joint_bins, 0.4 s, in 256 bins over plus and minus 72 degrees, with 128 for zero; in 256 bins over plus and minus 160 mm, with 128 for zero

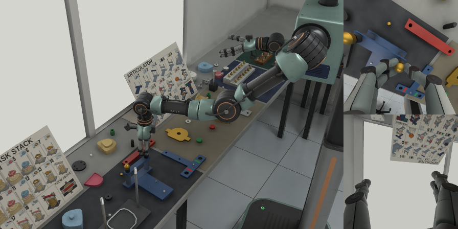R joints -30 9 138 0 -32 -89, 475 -245 1134, 97 4 -25, -7 99 -12, 126, tips 0 -75 146, 12 74 147, -12 74 147. L joints 39 15 48 12 -88 94, 598 383 917, 0 0 -100, 24 -97 0, 9, tips 0 13 145, 12 -13 146, -12 -13 146. Torso joints 867. Base. Camera -12 1476 2019, 33 -73 -59, -91 -41 0

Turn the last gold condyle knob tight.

128 128 128 128 128 128 255 128 128 128 128 128 128 128 128 128 128 128 128 128 127 45 0 128 127 128 128 128 128 128 128 128 128 128 128 128
